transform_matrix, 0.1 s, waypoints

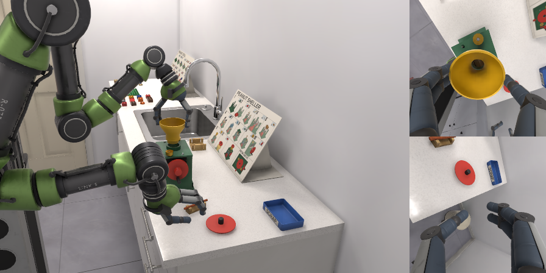R 358 -172 152, 75 14 -65, 66 -23 72, 33, tips 0 -26 145, 12 24 146, -12 24 146. L 408 228 264, -1 1 -100, 83 -55 -2, 88, tips 0 52 145, 12 -53 147, -12 -53 147. Base. Camera 115 -904 709, 32 86 -39, 94 -33 3
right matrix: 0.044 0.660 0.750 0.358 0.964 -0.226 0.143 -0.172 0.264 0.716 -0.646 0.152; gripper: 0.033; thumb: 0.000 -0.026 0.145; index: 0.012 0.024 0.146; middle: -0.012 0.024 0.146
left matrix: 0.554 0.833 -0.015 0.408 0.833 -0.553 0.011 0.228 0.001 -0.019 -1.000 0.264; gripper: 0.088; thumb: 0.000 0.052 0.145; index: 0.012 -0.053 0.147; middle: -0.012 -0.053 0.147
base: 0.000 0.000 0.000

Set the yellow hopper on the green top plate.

right matrix: 0.037 0.661 0.749 0.357 0.963 -0.223 0.149 -0.172 0.266 0.716 -0.645 0.152
left matrix: 0.552 0.834 -0.013 0.410 0.834 -0.552 0.015 0.227 0.005 -0.019 -1.000 0.256; gripper: 0.074; thumb: 0.000 0.022 0.142; index: 0.012 -0.027 0.146; middle: -0.012 -0.028 0.146
